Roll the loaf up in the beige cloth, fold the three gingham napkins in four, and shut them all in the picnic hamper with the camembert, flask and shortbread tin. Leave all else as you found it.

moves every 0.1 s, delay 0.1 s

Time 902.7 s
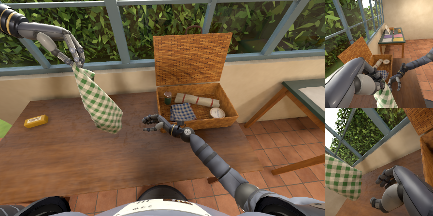C552 R479642332403514480480500598036t515522624i521573625m504572625r488573621l472575609e576630253 L435555335541585468419518445000t515460626i522447626m504447627r488453622l472451609e371549271 E500552

L502500499
hold
hold
hold
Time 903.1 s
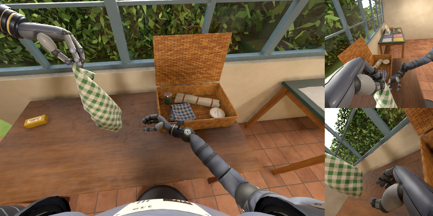C552 R479642332403514480480500598036t515522624i521573625m504572625r488573621l472575609e576630253 L435555335541585468419518445000t515460626i522447626m504447627r488453622l472451609e370549271 E500552

hold
hold
hold
hold
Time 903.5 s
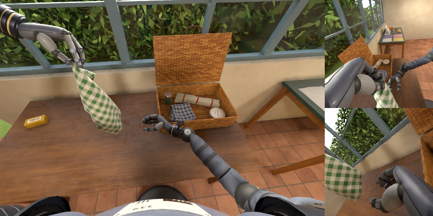C552 R479642332403514480480500598036t515522624i521573625m504572625r488573621l472575609e576630253 L435555335541585468419518445000t515460626i522447626m504447627r488453622l472451609e370549271 E500552

hold
hold
hold
hold
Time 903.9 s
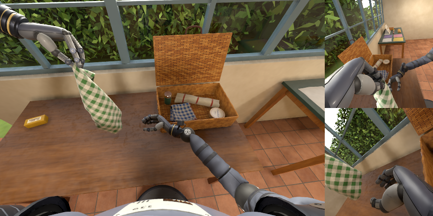C552 R479642332403514480480500598036t515522624i521573625m504572625r488573621l472575609e576630253 L435555335541585468419518445000t515460626i522447626m504447627r488453622l472451609e371549271 E500552

hold
hold
hold
hold
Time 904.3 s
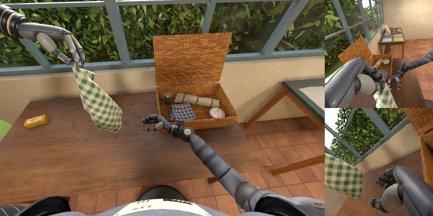C552 R479642332403514480480500598036t515522624i521573625m504572625r488573621l472575609e576630253 L435555335541585468419518445000t515460626i522447626m504447627r488453622l472451609e370549271 E500552

hold
hold
hold
hold
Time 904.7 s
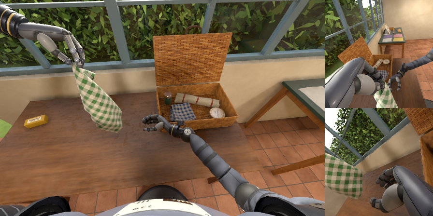C552 R479642332403514480480500598036t515522624i521573625m504572625r488573621l472575609e576630253 L435555335541585468419518445000t515460626i522447626m504447627r488453622l472451609e370549271 E500552

hold
hold
hold
hold
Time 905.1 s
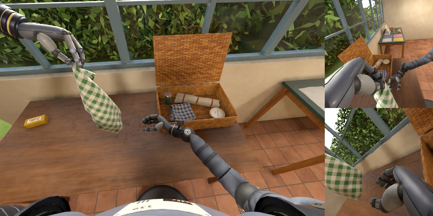C552 R479642332403514480480500598036t515522624i521573625m504572625r488573621l472575609e576630253 L435555335541585468419518445000t515460626i522447626m504447627r488453622l472451609e370549271 E500552

hold
hold
hold
hold
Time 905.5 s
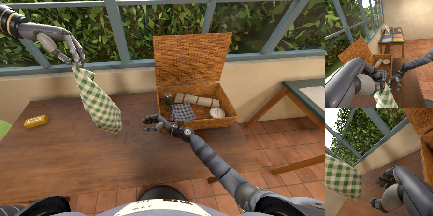C552 R479642332403514480480500598036t515522624i521573625m504572625r488573621l472575609e576630253 L435555335541585468419518445000t515460626i522447626m504447627r488453622l472451609e370549271 E500552

hold
hold
hold
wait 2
R496501501499498501500t500497500i500503500m500503500r500503500l500503500
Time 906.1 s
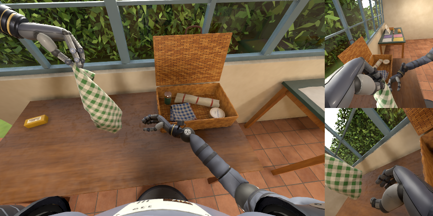C552 R479642332403514480480500598036t515522624i521573625m504572625r488573621l472575609e576630253 L435555335541585468419518445000t515460626i522447626m504447627r488453622l472451609e370549271 E500552

R491502502499496502500
R486502504499493502500t500497500
R483503505499490503500
R482504505498489504500
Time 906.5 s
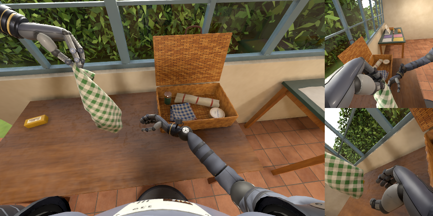C552 R475642333404511474474501597041t515519624i521575625m504575625r488576621l472577609e572631256 L435555335541586468419518445000t515460626i522447626m504447627r488453622l472451609e370549271 E500552

R482504505498490504500
R481503504499490503500
R481503504499489503500
R481504504498489503500
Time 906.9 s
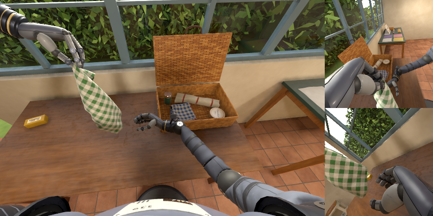C552 R467644334409505459459501591042t515518624i521576625m504575625r488576621l472578609e562629265 L435555335541585468419518445000t515460626i522447626m504447627r488453622l472451609e370549271 E500552

R481504505498489503500
R481504505499489503500e475483531
R481503504499490503500e476479532
R483502501499493502500e479481524
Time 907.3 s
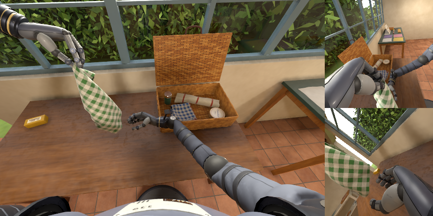C552 R460645335416499446446501584042t515518624i521576625m504575625r488576621l472578609e551623277 L435555335541586468419518445000t515460626i522447626m504447627r488453622l472451609e370549271 E500552

R486501497499495501500e484487514
R488500494e493496505
R490498492e499501498
R490497491e501503496
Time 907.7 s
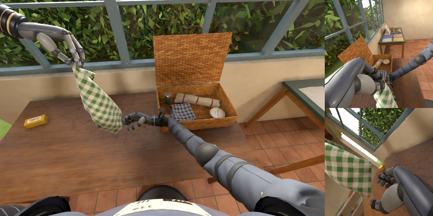C552 R453645334422496438437500578042t515518624i521576625m504575625r488576621l472578609e544617284 L435555335541585468419518445000t515460626i522447626m504447627r488453622l472451609e371549271 E500552

R490498491e501503496
R490498492e501503497
R490499492e500502497
R489499492e500502497
